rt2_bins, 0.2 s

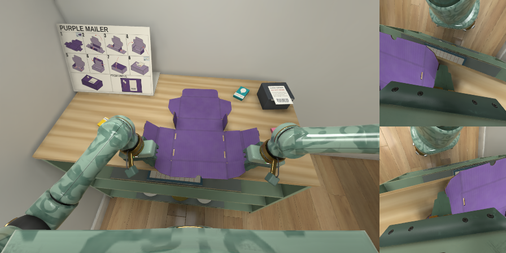R 342 -204 833, 3 27 -96, 4 96 27, 0. L 357 135 835, -2 -27 -96, 4 96 -27, 0. Base. Head 0 55. Camera 125 0 1398, 57 0 -82, 0 -100 0

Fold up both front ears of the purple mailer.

0 128 139 134 142 128 129 243 127 117 135 115 129 128 255 128 128 128 128 128
